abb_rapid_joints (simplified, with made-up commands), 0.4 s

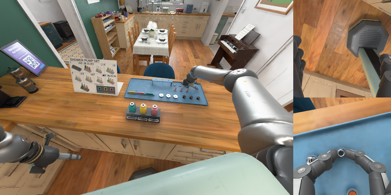R joints 85 41 -121 49 -38 -8 -135, 752 -551 963, 48 -33 -82, -50 -86 5, 7, tips 0 -15 144, 23 99 132, 0 10 145, -23 99 132. L joints 125 85 -134 143 -82 -6 -124, 299 361 1039, 0 0 -100, 0 -100 0, 126, tips 0 76 145, 23 -74 147, 0 -74 147, -23 -74 147. Torso joints 865. Base. Camera 132 -17 1590, 65 -14 -75, -22 -98 0
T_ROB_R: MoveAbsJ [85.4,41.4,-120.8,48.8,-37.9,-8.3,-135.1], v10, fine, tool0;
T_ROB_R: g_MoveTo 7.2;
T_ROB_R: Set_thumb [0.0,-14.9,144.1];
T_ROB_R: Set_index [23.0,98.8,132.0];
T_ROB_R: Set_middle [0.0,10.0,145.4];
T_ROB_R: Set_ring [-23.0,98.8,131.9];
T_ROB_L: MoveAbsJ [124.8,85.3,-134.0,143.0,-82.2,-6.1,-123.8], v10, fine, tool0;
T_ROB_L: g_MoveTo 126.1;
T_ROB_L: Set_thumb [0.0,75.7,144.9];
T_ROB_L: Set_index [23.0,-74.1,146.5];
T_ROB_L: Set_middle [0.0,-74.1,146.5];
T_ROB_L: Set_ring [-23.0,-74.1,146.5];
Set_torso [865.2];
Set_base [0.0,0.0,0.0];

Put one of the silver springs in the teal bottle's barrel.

T_ROB_R: MoveAbsJ [85.4,41.3,-120.7,49.2,-38.0,-8.7,-134.9], v10, fine, tool0;
T_ROB_R: g_MoveTo 0.0;
T_ROB_R: Set_thumb [0.0,-8.8,141.7];
T_ROB_R: Set_index [23.0,88.4,139.4];
T_ROB_R: Set_middle [0.0,-0.7,141.6];
T_ROB_R: Set_ring [-23.0,88.5,139.3];
Set_base [0.0,-0.2,0.0];
